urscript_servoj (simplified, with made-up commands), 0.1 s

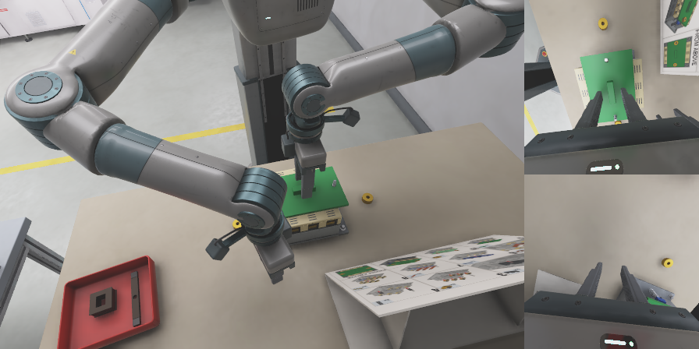R joints 80 43 -98 95 -99 76 -42, 625 -271 82, 0 0 -100, -100 -9 0, 44. L joints 83 0 -98 97 -98 83 -2, 486 -131 129, 0 0 -100, 99 -17 0, 44. Torso joints 827. Base. Camera 851 -314 676, -61 15 -78, 34 94 -9
right: servoj([1.4010, 0.7567, -1.7134, 1.6596, -1.7300, 1.3229, -0.7321])
right: rq_move(167)
left: servoj([1.4526, -0.0042, -1.7124, 1.6901, -1.7115, 1.4463, -0.0318])
left: rq_move(166)
set_torso([0.827])
set_base([0.000, 0.000, 0.0000])

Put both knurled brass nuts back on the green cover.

right: servoj([1.3840, 0.8403, -1.7478, 1.8223, -1.7843, 1.2964, -0.9641])
left: servoj([1.4880, 0.0457, -1.6789, 1.7419, -1.6757, 1.4757, 0.0582])
set_base([0.000, 0.000, 0.0001])
